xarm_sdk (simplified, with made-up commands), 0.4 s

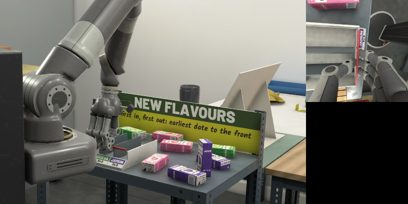R 426 284 65, -12 -4 -99, -94 -31 13, 0, tips 0 -12 175, 30 9 178, 0 10 178, -30 10 177. Base. Camera -526 -1129 560, 62 76 -20, 78 -63 3
arm.set_servo_cartesian([425.9, 284.0, 65.3, 172.7, -0.1, -72.1])
arm.set_gripper_position(0)
arm.move_thumb(0.0, -11.9, 175.4)
arm.move_index(30.3, 9.3, 178.0)
arm.move_middle(0.0, 9.8, 177.5)
arm.move_ring(-30.3, 10.0, 177.4)
base.move(0.0, 0.0, 0.0)

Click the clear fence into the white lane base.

arm.set_servo_cartesian([426.1, 284.2, 55.0, 172.6, -0.1, -72.0])
arm.move_thumb(0.0, 9.2, 164.4)
arm.move_index(30.3, -3.1, 172.8)
arm.move_middle(0.0, -0.7, 173.3)
arm.move_ring(-30.3, -0.2, 173.6)
base.move(-0.1, 0.0, 0.0)
